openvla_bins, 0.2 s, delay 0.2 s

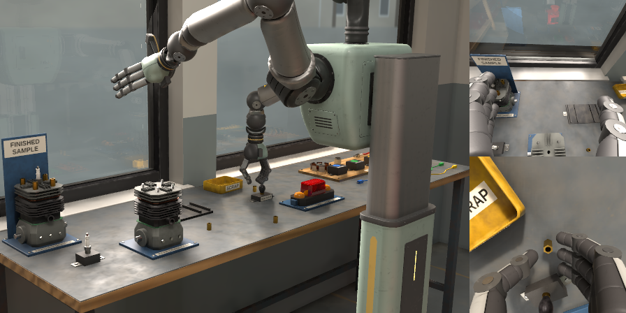R 77 89 2434, -1 98 22, 94 -6 33, 24, tips 0 -22 145, 23 20 146, 0 20 146, -23 20 146. L -261 -199 1771, -56 33 76, 77 -13 62, 126, tips 0 76 145, 23 -74 147, 0 -74 147, -23 -74 147. Base. Camera 661, 1 -98 -22

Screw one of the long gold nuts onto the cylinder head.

128 135 130 128 129 128 42 128 128 128 128 127 128 128 127 128 128 127 128 128 128 128 128 128 128 255 128 128 128 128 128 128 128 128 128 128 128 128 128 128 128
